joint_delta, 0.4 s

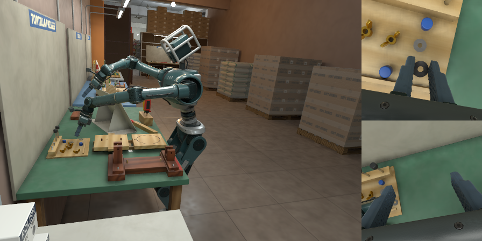R joints 111 22 -111 83 -107 62 71, 642 -94 1068, 65 -2 -76, -4 -100 0, 82. L joints 84 8 -106 47 -100 56 48, 678 86 864, 40 0 -92, 3 -100 1, 21. Torso joints 396. Base. Camera 505 1506 1387, -30 -91 -29, -95 29 8

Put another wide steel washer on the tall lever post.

L504502502503502504496496 B500500500
